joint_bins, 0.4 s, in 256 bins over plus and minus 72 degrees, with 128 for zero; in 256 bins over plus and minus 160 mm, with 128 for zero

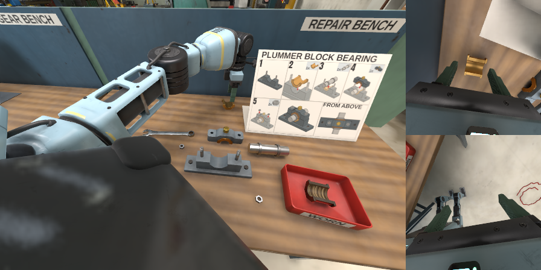R joints 44 115 18 124 129 -101 39, 310 -381 255, 0 0 -100, 0 -100 0, 110. L joints 126 28 -97 34 96 -91 -39, 687 387 65, 1 1 -100, -70 -71 -1, 70. Torso joints 363. Base. Head 46 47. Camera 185 58 404, 47 50 -73, 72 -69 0

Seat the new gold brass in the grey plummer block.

128 128 128 128 128 128 128 255 127 134 128 139 127 130 134 153 128 128 128 128 128 128
